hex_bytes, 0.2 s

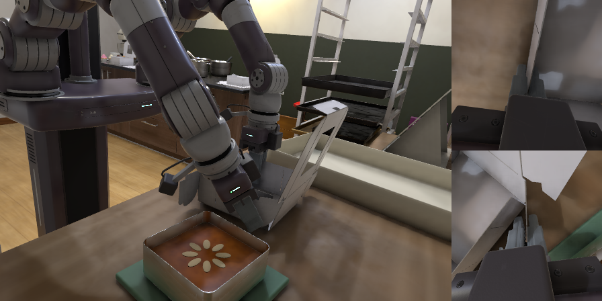R 71 279 450, 49 85 20, 28 7 -96, 8. L 95 286 645, 0 100 -2, -57 -2 -82, 5. Base. Camera 312, 3 33 94, 100 -9 0

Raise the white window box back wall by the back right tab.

7D17F98237BF7C676FEAD8037FE80681580B802FFF800800800
